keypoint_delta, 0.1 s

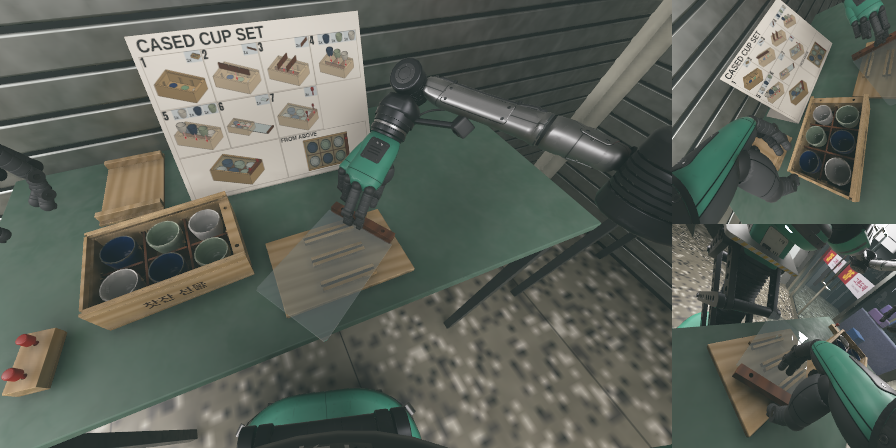R 60 399 320, -8 99 -11, -57 -13 -81, 49, tips 15 14 124, 24 79 125, 6 79 125, -10 40 66, -21 39 59. L -361 256 194, 0 100 0, -33 0 -94, 34, tips 15 -22 124, 24 -71 125, 6 -72 125, -9 -40 66, -22 -39 59. Base. Camera 1257, 1 81 59, 100 -2 0

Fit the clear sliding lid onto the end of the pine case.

R499519500488498483512503517t500513500i500488500m500488500r500500500l500499499 L500500500502500505499500496t500500500i500501500r500500500l500500500 B500500500
